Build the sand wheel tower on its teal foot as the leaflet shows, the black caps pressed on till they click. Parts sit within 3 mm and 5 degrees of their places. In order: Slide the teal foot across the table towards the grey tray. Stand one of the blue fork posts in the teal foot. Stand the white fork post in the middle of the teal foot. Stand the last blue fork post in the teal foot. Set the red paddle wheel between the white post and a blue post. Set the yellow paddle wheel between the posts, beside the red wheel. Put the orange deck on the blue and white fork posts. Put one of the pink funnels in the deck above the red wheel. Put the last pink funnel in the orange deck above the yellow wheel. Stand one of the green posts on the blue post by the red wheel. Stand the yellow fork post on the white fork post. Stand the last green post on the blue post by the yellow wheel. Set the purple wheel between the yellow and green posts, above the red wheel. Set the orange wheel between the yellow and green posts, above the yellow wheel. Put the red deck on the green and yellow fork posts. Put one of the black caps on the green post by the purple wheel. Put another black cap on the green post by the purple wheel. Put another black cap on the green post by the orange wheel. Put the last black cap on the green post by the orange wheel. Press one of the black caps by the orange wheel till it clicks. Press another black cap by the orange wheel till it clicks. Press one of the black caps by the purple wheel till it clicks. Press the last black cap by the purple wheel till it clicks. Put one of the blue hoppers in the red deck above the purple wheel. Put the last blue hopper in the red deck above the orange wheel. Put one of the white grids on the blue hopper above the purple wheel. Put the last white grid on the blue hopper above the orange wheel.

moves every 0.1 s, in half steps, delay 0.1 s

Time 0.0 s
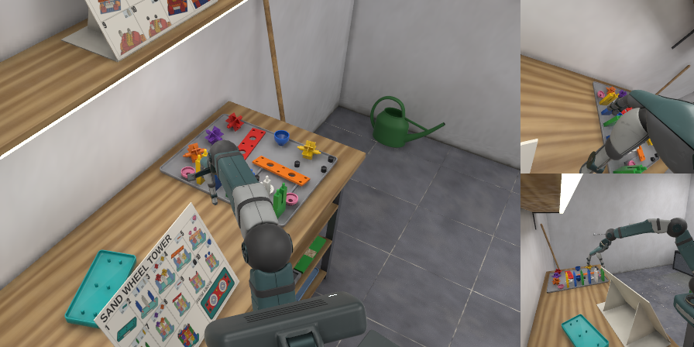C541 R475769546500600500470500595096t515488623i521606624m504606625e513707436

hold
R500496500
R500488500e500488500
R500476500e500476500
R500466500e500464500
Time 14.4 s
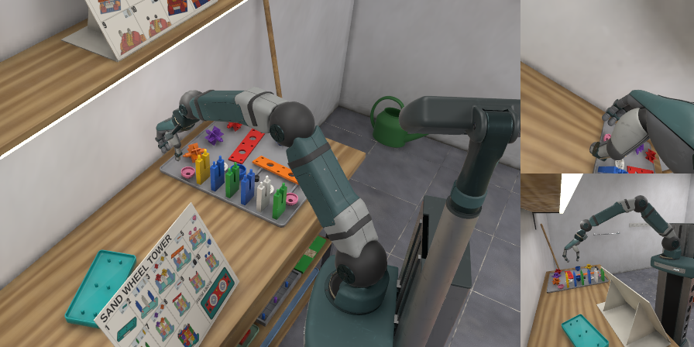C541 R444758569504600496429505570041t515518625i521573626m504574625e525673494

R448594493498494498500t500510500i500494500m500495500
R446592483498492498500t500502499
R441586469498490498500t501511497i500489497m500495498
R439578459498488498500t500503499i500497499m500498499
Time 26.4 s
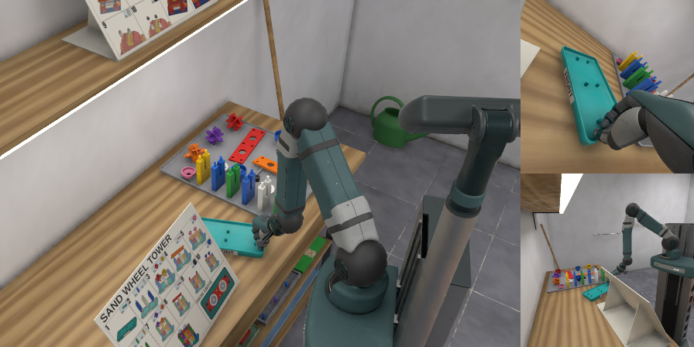C541 R514821540499600501451498587006t522538623i519562626m504557624e534681510

Rt476481501m500497498
Rt475480500i503497499m500498498
R498504484t473479500i504497499m500499499
Rt472478499m500500499
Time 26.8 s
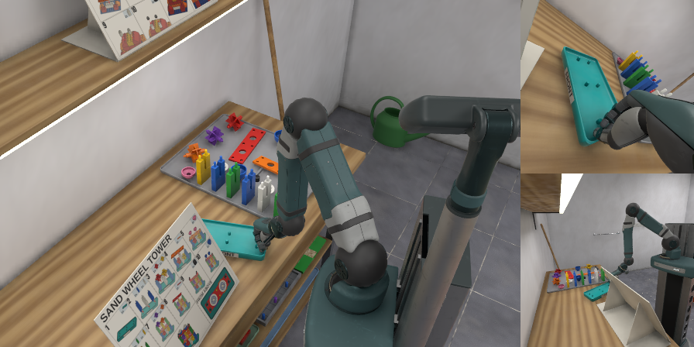C541 R514821538499600501452499587005t522538623i519560625m504556623e534681510

Rt470478499m500502501
R494504484t469478498
Rt467479498i503501501m500503502
R492504484500494498500t466479497m500503501
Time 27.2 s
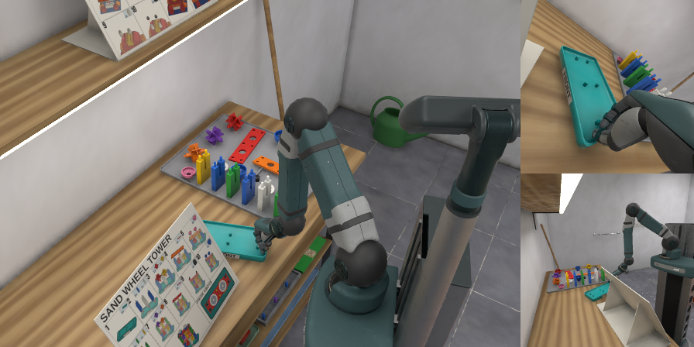C541 R515821538499600500452499588007t523535624i521557624m504557624e535681510

Rt465480497i504504501
Rt465480497i504505502m500501501
Rt464480497i504507502m500501501
Ri504509502
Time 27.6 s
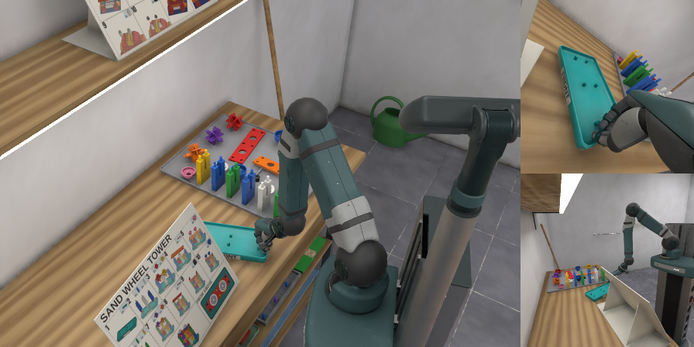C541 R515821538500600500452500588009t522533624i521554624m504560625e535681510

Ri504510502
Rt465480496i504512503
Ri504513504
R494506486t471484495i501506502
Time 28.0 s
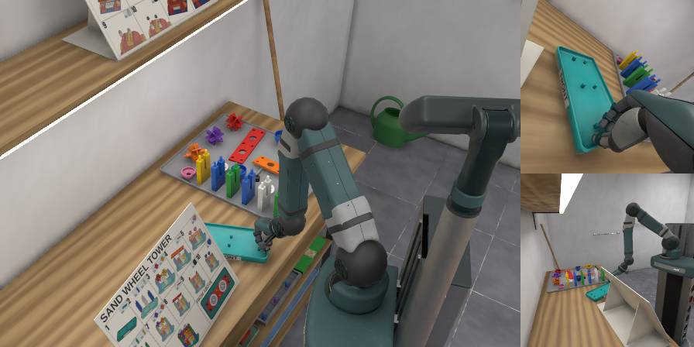C541 R514821537500600501451499587019t507528625i524563626m504561626e534681510

R498502492t481489495i499499500
Rt485491497
Rt490493498i499498500
R502498496t508501501i498497499m500499499
